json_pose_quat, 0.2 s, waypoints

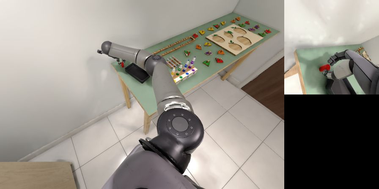R 601 -407 42, 0 0 -100, 21 -98 0, 24, tips 13 22 104, 20 59 105, 6 58 105, -8 34 55. Base. Head -48 58. Camera 97 -53 580, 35 -39 -85, -75 -66 0
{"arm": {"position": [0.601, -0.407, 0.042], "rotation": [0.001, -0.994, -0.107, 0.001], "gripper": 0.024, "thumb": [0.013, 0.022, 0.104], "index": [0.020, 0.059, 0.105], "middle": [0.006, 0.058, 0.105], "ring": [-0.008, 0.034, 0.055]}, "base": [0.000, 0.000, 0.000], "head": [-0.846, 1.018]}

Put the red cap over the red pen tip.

{"arm": {"position": [0.601, -0.407, 0.034], "rotation": [0.001, -0.994, -0.107, 0.000], "gripper": 0.022, "thumb": [0.013, 0.022, 0.105], "index": [0.020, 0.058, 0.105], "ring": [-0.008, 0.034, 0.056]}, "head": [-0.844, 1.017]}
